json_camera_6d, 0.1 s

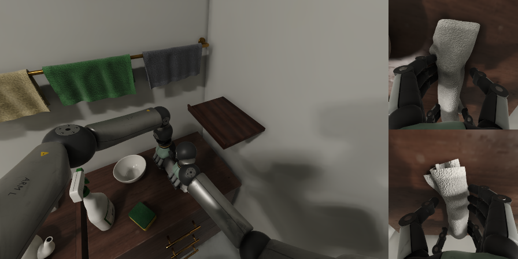R -54 227 743, -11 63 77, -80 40 -44, 58, tips 0 -39 145, 23 37 146, 0 37 147, -23 37 147. L -135 158 816, -5 65 76, 80 -43 42, 65, tips 0 42 145, 23 -40 147, 0 -40 147, -23 -39 147. Base. Head -8 42. Camera 706, 0 -74 -67
{"right": {"position": [-0.054, 0.227, 0.743], "rotation": [0.591, 0.663, -0.460, -0.799, 0.405, -0.444], "gripper": 0.058, "thumb": [0.000, -0.039, 0.145], "index": [0.023, 0.037, 0.146], "middle": [0.000, 0.037, 0.147], "ring": [-0.023, 0.037, 0.147]}, "left": {"position": [-0.135, 0.158, 0.816], "rotation": [-0.598, -0.627, 0.499, 0.800, -0.432, 0.416], "gripper": 0.065, "thumb": [0.000, 0.042, 0.145], "index": [0.023, -0.040, 0.147], "middle": [0.000, -0.040, 0.147], "ring": [-0.023, -0.039, 0.147]}, "base": [0.000, 0.000, 0.000], "head": [-0.140, 0.732]}

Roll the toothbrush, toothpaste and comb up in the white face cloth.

{"right": {"position": [-0.051, 0.226, 0.744], "rotation": [0.591, 0.663, -0.459, -0.799, 0.405, -0.444], "gripper": 0.058, "thumb": [0.000, -0.039, 0.145], "index": [0.023, 0.037, 0.146], "middle": [0.000, 0.037, 0.147], "ring": [-0.023, 0.038, 0.147]}, "left": {"position": [-0.132, 0.156, 0.817], "rotation": [-0.598, -0.627, 0.500, 0.801, -0.432, 0.416], "gripper": 0.065, "thumb": [0.000, 0.042, 0.145], "index": [0.023, -0.041, 0.147], "middle": [0.000, -0.040, 0.147], "ring": [-0.023, -0.040, 0.147]}, "base": [0.000, 0.000, 0.000], "head": [-0.139, 0.732]}
